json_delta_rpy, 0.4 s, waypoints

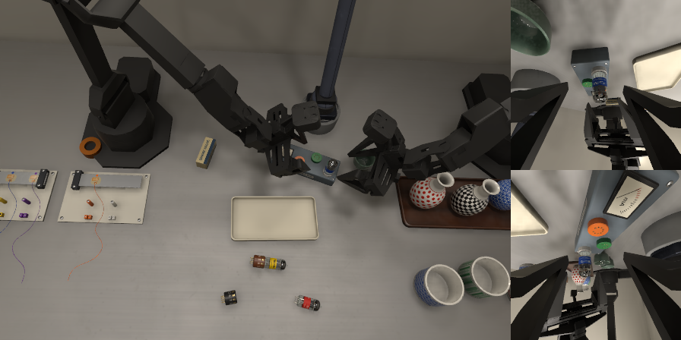R 150 -52 77, -4 72 -69, -100 -4 1, 66. L 175 37 81, -26 -61 -75, 88 -47 7, 66. Camera 513 -191 734, -44 4 -90, -1 100 5

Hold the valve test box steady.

{"right": {"position": {"x": -8.0, "y": 15.0, "z": -10.3}, "rotation": {"roll": -0.1, "pitch": -0.7, "yaw": 2.2}, "grip": 0.55}, "left": {"position": {"x": 0.5, "y": -5.4, "z": -1.4}, "rotation": {"roll": -0.8, "pitch": 2.5, "yaw": 1.1}, "grip": 0.61}}
